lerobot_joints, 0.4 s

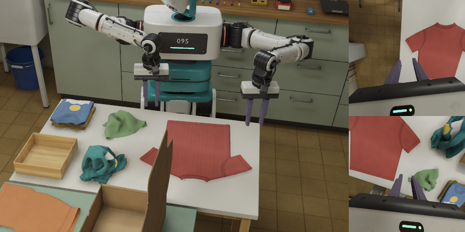R joints 131 33 -115 115 121 -77 68, 370 -119 162, 0 0 -100, 7 -100 0, 30. L joints 105 48 -89 91 100 -102 48, 490 270 173, 0 0 -100, 7 -100 0, 40. Torso joints 283. Base. Camera 1849 -59 1184, -81 2 -59, 0 100 3
{"right_j1.pos": 131.0, "right_j2.pos": 32.7, "right_j3.pos": -114.5, "right_j4.pos": 115.3, "right_j5.pos": 121.2, "right_j6.pos": -76.6, "right_j7.pos": 67.6, "right_grip.pos": 23, "left_j1.pos": 105.2, "left_j2.pos": 48.0, "left_j3.pos": -89.2, "left_j4.pos": 90.6, "left_j5.pos": 100.3, "left_j6.pos": -101.8, "left_j7.pos": 47.9, "left_grip.pos": 31, "t1.pos": 282.9, "forward.pos": 0.0, "left.pos": 0.0, "turn_left.pos": 0.0}

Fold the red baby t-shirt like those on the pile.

{"right_j1.pos": 130.9, "right_j2.pos": 32.7, "right_j3.pos": -114.5, "right_j4.pos": 115.2, "right_j5.pos": 121.1, "right_j6.pos": -76.6, "right_j7.pos": 67.5, "right_grip.pos": 23, "left_j1.pos": 105.2, "left_j2.pos": 48.1, "left_j3.pos": -89.2, "left_j4.pos": 90.7, "left_j5.pos": 100.4, "left_j6.pos": -101.9, "left_j7.pos": 48.0, "left_grip.pos": 31, "t1.pos": 282.9, "forward.pos": 0.0, "left.pos": 0.0, "turn_left.pos": 8.3}
